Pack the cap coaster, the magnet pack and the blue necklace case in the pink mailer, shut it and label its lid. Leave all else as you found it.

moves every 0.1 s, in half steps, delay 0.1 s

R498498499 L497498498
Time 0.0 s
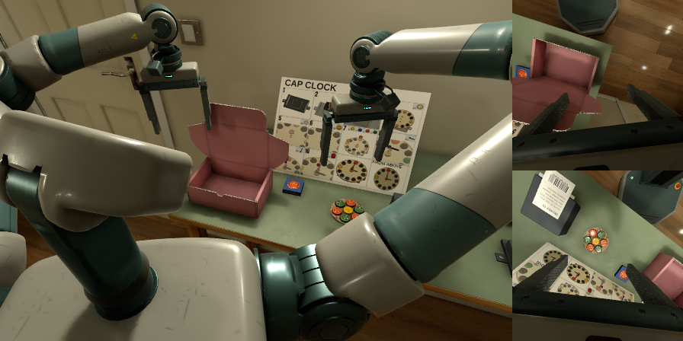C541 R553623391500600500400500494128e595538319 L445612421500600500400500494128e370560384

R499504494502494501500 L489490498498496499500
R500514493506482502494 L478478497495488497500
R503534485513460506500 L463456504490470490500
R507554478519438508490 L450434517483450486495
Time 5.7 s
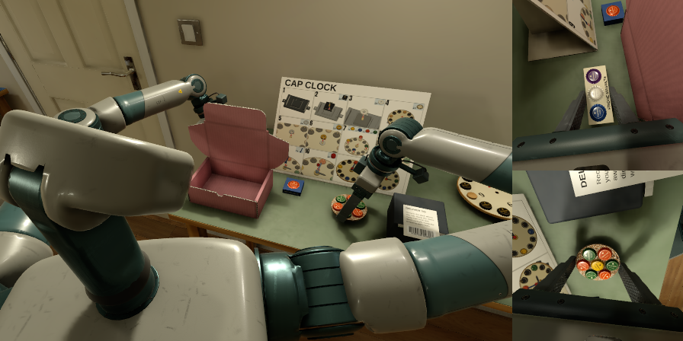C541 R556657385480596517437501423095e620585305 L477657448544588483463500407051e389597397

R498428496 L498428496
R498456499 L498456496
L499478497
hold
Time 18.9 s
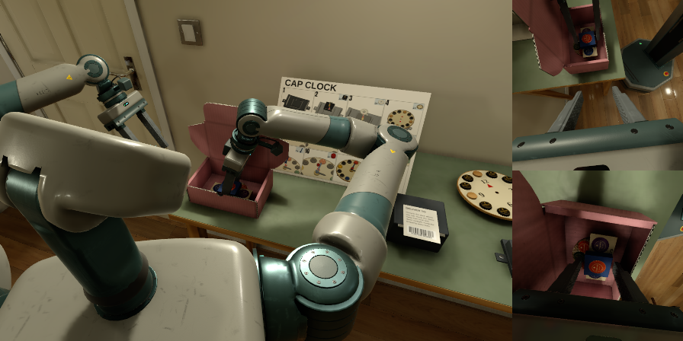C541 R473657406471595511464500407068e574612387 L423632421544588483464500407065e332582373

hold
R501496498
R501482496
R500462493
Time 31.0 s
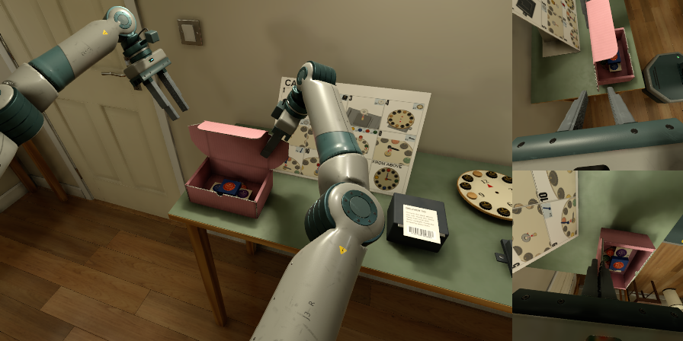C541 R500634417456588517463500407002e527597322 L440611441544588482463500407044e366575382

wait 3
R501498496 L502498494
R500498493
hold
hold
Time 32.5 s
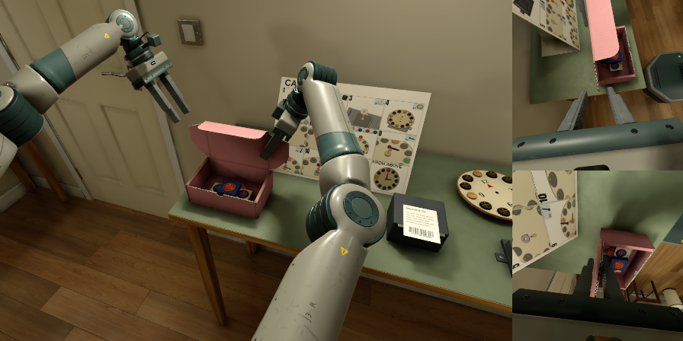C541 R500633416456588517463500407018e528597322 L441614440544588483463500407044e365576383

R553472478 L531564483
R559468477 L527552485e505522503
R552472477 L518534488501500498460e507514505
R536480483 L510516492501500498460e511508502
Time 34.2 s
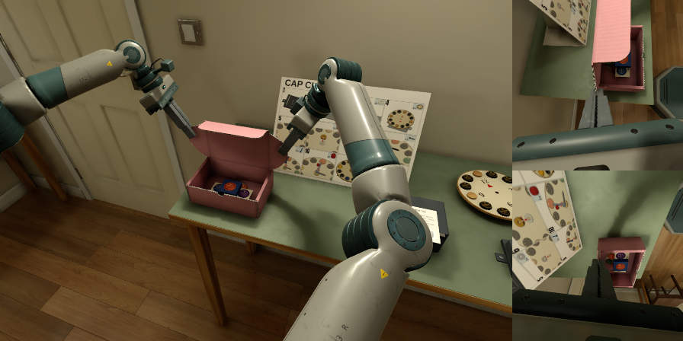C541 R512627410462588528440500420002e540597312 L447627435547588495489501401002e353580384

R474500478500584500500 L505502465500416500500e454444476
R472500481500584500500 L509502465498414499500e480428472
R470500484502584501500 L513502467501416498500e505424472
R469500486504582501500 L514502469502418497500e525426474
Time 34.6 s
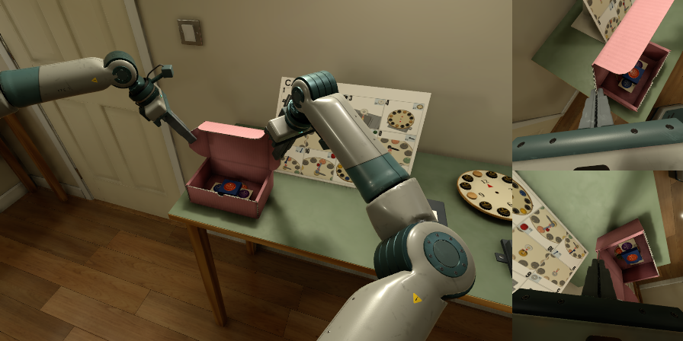C541 R507627406481588544409501458002e550598303 L448627429544588519538501408002e342570379

R467502487506580502500 L516504470503420495500
R466504489509576501500 L516506470507424493500
R468506490514574500500 L516508470510426490500
R469512486526566498500 L513516467520434485500e553482497
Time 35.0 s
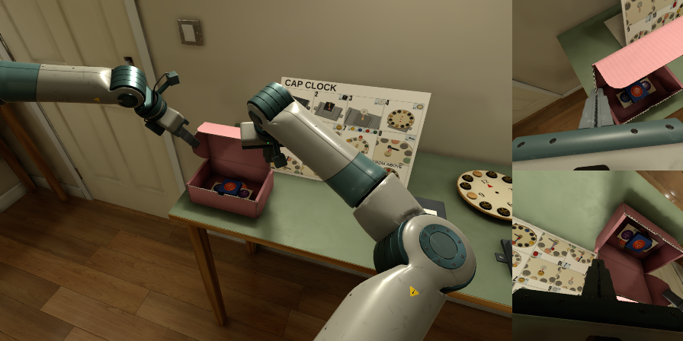C541 R502628404505585553400502506002e549595303 L451628424533585542577502436002e346557374

R471520482537556496500 L506524466529444479500e538524516
R474528478547542491500 L500530464541456475500e525560534
R479536474555528487500 L496538466551472472500
R484540470560514483500 L493542468555486472500
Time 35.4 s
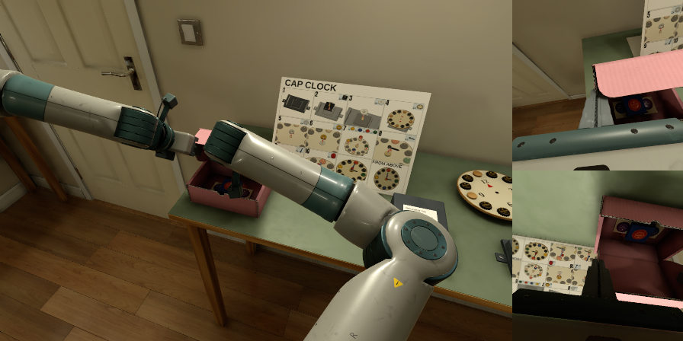C541 R497631401527570567407500537002e546598307 L452631418526569567593500464002e353557375

R489532473547506484500 L494534474545494477500
R492520480531502490530 L494524481529498486500
R497510491 L497512491
R498502496504500498500
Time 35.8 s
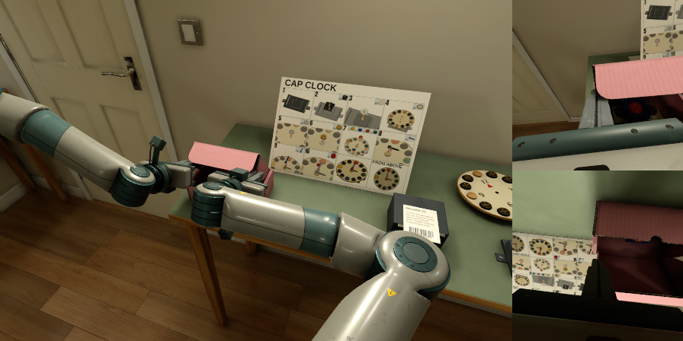C541 R495637397535546582409497541017e548608306 L451636414530546584594497467002e357568380

hold
R499498497
R498496492
R497492483
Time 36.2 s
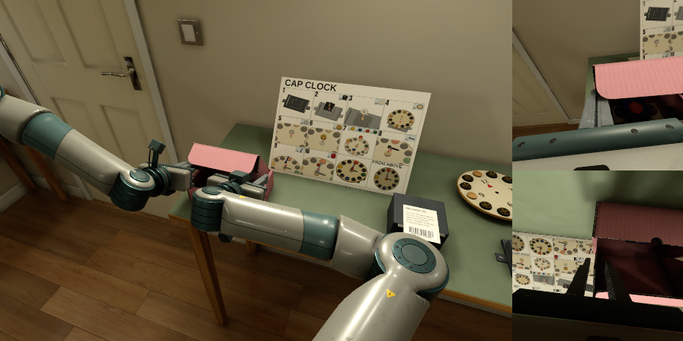C541 R495637397535545582409497540032e548610306 L451637414531545584594497467002e358569381

R490480464e505484496
R481470443499500502495 Le503498499
R471462425491498503500
R463456416477496506483
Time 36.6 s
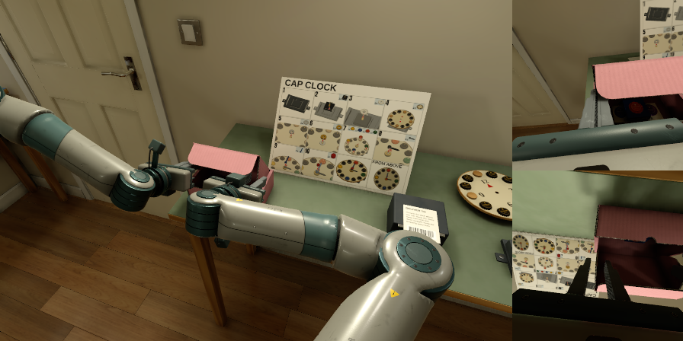C541 R493634390534546582409497540027e548607305 L451637414531544584594497467002e358569380

R460452434455494513500e487454513
R459444457438494520487
R464438492428494524500e463414526
R468436519429496526500e453382523
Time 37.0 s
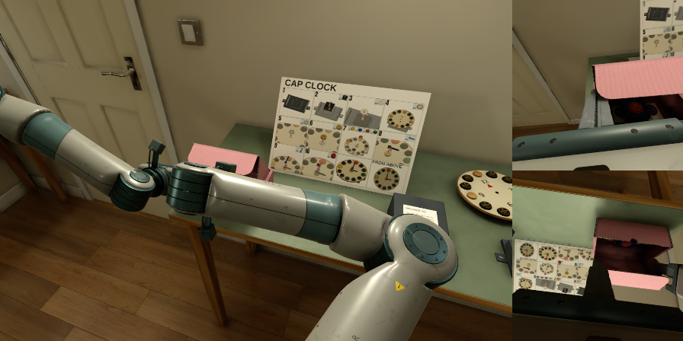C541 R487626380528568568407500538000e547599306 L451637414531544584594497467002e358568380

R473436540433498527500e440382527
R479450551441500525500e431406533
R485466560448500523500e424436540
R492482565455500520500e415460551
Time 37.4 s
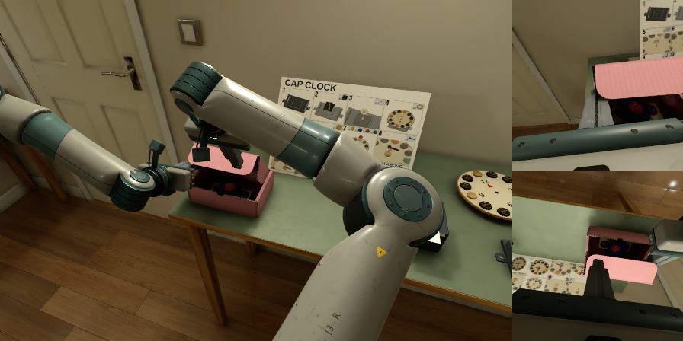C541 R483616387515592536407501537000e537580311 L451637414531545584594497467002e358568380

R496490565460500516500
R498496559464500514500
R498504552468500512500e399490552
R500508546473500511500e398492549
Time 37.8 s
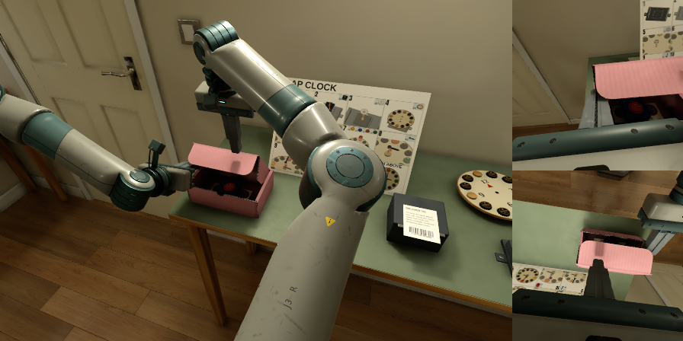C541 R482614398504599511407500537000e522574320 L451637414531545584594497467002e358568380

R499516533483500508500e423496535
R500524517491500503500
R502526504
R503520499
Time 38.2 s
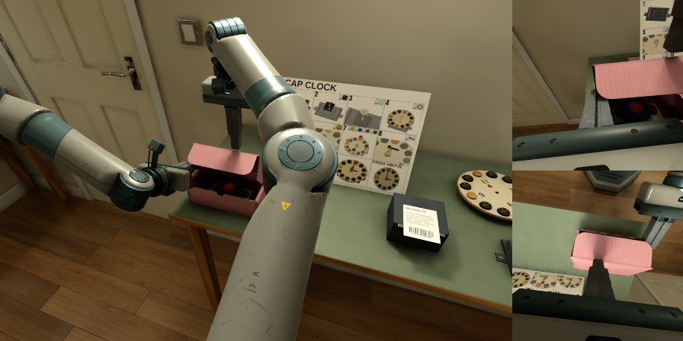C541 R481617404499600499407499536000e508573326 L451637414531545584594497467002e358568380

R504510498
hold
hold
hold
L499498497500500500500
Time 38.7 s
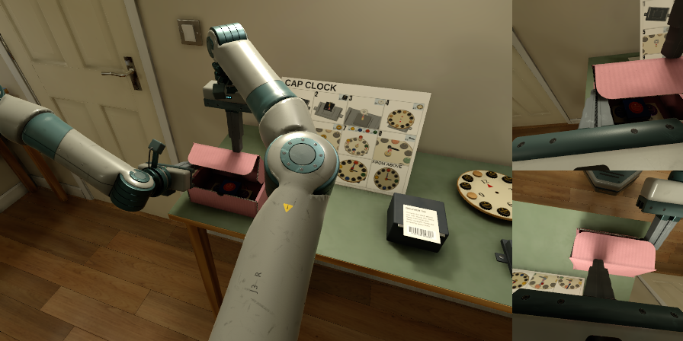C541 R482619404500600500407500537000e509575327 L451637414531545584594497467002e358568380

hold
hold
hold
L499498497500500500500
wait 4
L501498498500500500530
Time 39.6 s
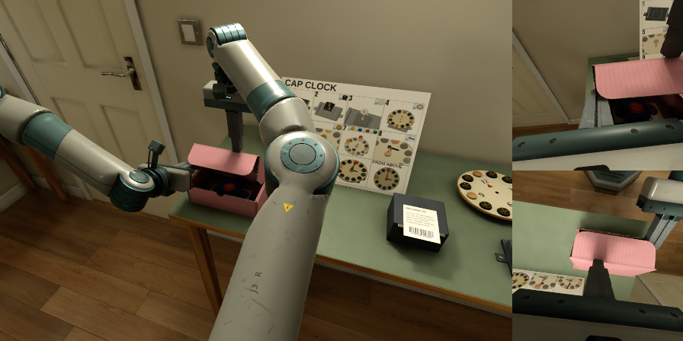C541 R482619404500600500407500537000e509575327 L451637414531544584594497467002e358569380

hold
hold
hold
L499496494
L494494491498498499500
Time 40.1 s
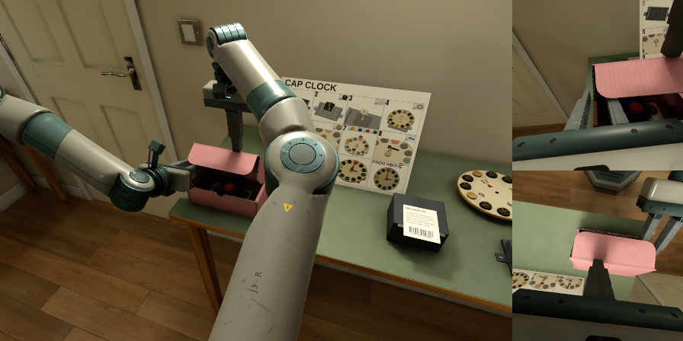C541 R482619404500600500407500537000e509575327 L451637414531544584594497467032e358569380

L487488479
R499500497 L479476456e491480492
L470468441498500503491e483470489
L461462440494502505500e471462482
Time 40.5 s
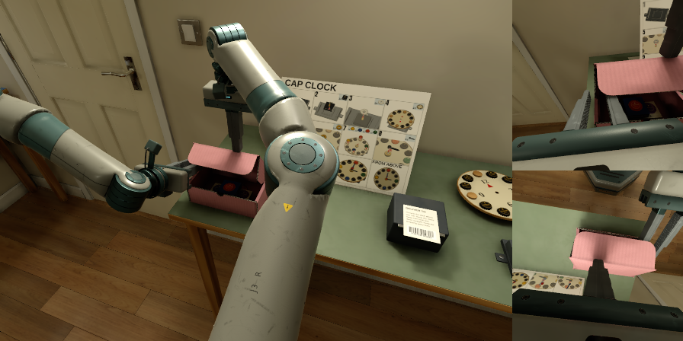C541 R482619404500600500407500537000e509575327 L449635411530545584595497468032e357567380

R498502496504500498500 L451464462486504510476e440460478
R497504493507500497500 L441472491477506513500e410462472
R496510488513500495500 L447476524465506520500e400476473
R494516481520500492500 L470474555448504523500e425500485
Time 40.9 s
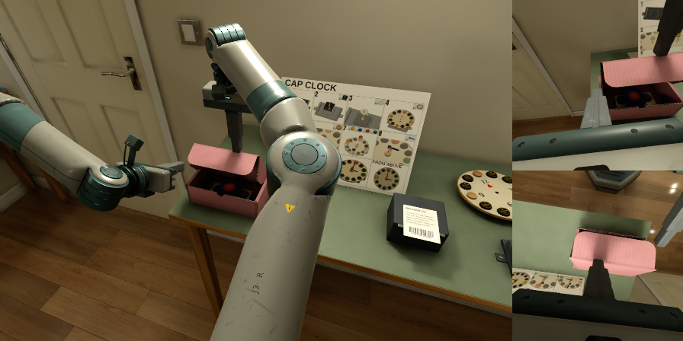C541 R482620404501600501407500536000e510575326 L441630404530552580594499466000e348560376

R493520476527500489500 L502472572437502525500e473520504
R493522476528500490500 L536478571435502524500e532520517
R494524477527500492500 L558488561439502522500
R494522477524500493500 L573498550446502519500
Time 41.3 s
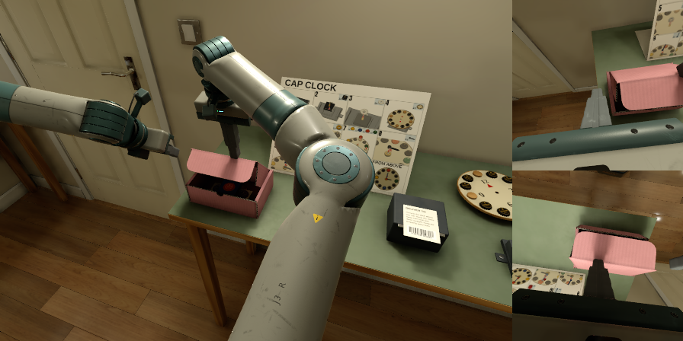C541 R480622401507598516407501537000e521575321 L439626415521579558593501464000e340561375

R495520479522500493500 L582512536452500518500
R495516482520500492500 L591524526454500517500
R497512486517500492500 L605536506461500515500
R498508489513500495500 L615546484468500512500
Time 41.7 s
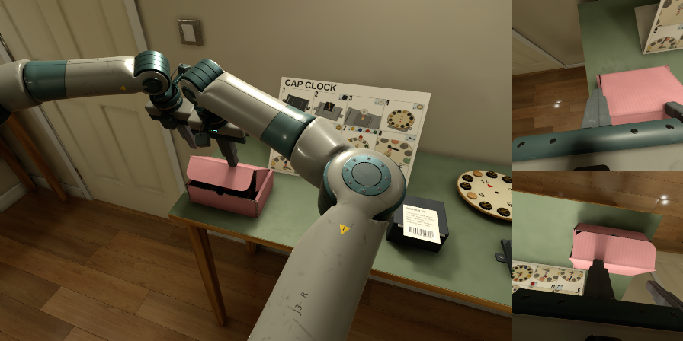C541 R479626398512595530407500537000e529576317 L452627423511595530593500463000e363564378

R500504493512500496500 L606552468480500508500
R499500494512500496500 L584550463489500505500
R493498485523500491500 L550536469496500502500
R479496471538500483500 L522520481
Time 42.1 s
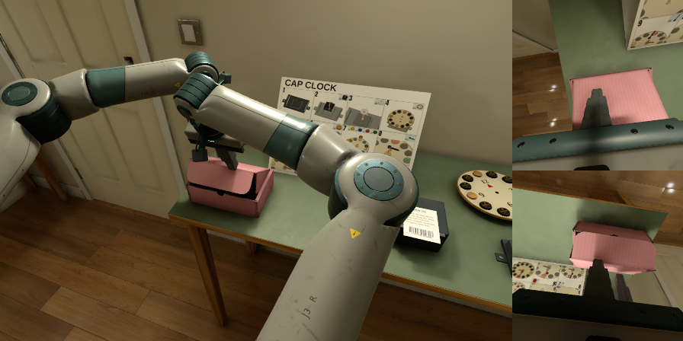C541 R479627397515591538407500537000e531577315 L470636419505599514593500463000e388571378

R464514456555500477500
R451540452563500475500e493516510
R455560467558500479500
R467558495545498484500
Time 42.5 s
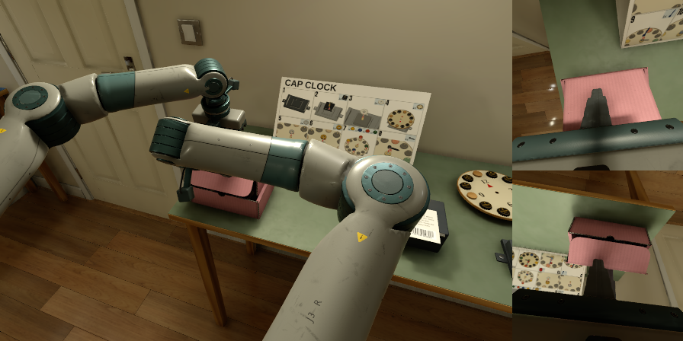C541 R474629391525575562407501537000e533577313 L473638417505599513593500463000e390573377

R488540518528498490500
R503524531515500496500
R510514531507500497500 L498504496
R510508528
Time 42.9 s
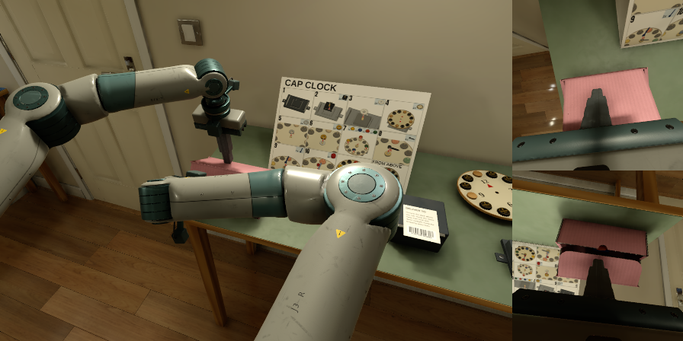C541 R471638392530558576407500536000e530584318 L474638417505599513593500463000e391573377

R508512517 L497508493
R503516507e502508501 L496512492
R499520497 L495518489
R497520491 L495520489
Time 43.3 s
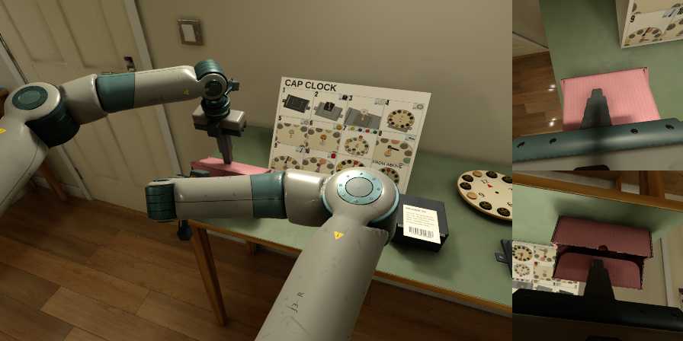C541 R472640395530557576407500537000e530586318 L474639417505599514593500463000e390573377

R496514478 L495522489
R496504463 L495522489
R506490448 L496522492
R521476437 L496522492
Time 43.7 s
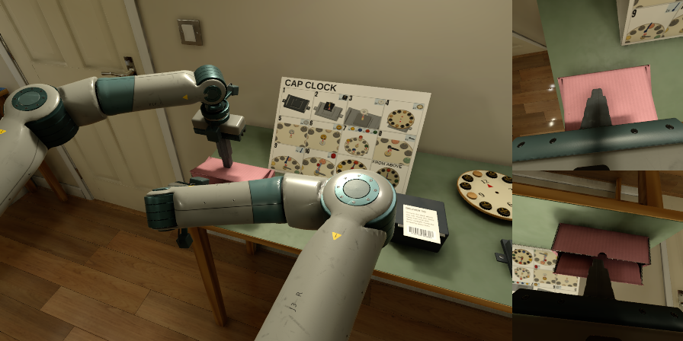C541 R471643392530557577407500536000e530587318 L473641415505599514593500463000e389574378

R539468432e545472458 L497522493
R551466436 L496522495
R551474450 L498520496
R543486466 L497520498
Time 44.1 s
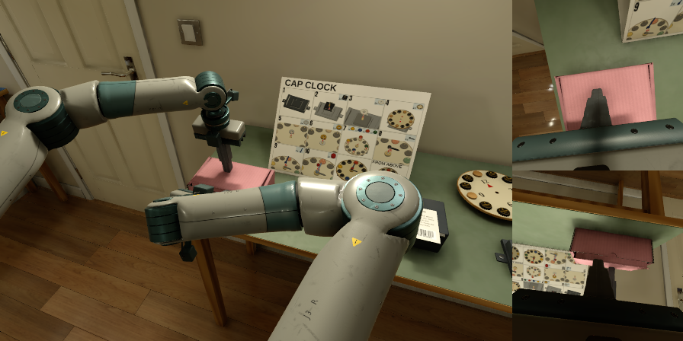C541 R476639382530557577407500536000e537583313 L473645415505599513593500463000e388575379

R527494482 L497518498
hold
hold
hold
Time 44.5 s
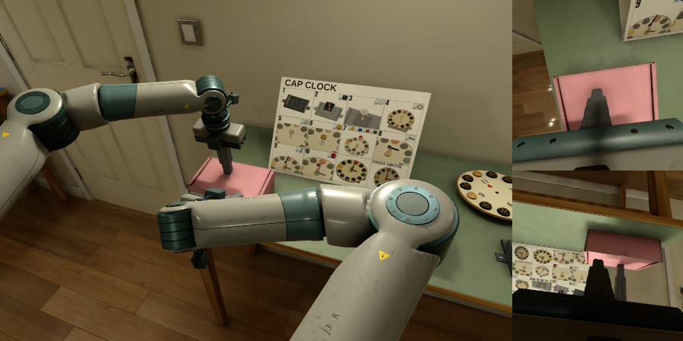C541 R482637377530557577407500536000e543583307 L473647414505599513593500463000e388576379

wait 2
R499498502
hold
R499500502
hold
